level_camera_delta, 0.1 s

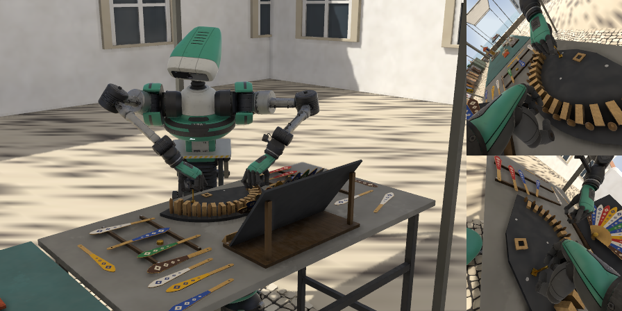R -162 707 1915, 0 100 2, 100 0 -2, 7, tips 17 31 106, 18 62 107, 7 44 74, -10 40 67, -22 39 60. L 78 685 1892, 1 100 -1, 90 0 43, 17, tips 17 -25 107, 17 -69 108, 6 -43 74, -10 -40 66, -21 -39 60. Base. Camera 757, 0 28 96, 100 1 0

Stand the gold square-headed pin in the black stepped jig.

R500500500500500500495t500505500i500495500m500500500r500500500l500500500 L500500500500500500501t500500500i500500500m500500500r500500499l500500500 B500500500
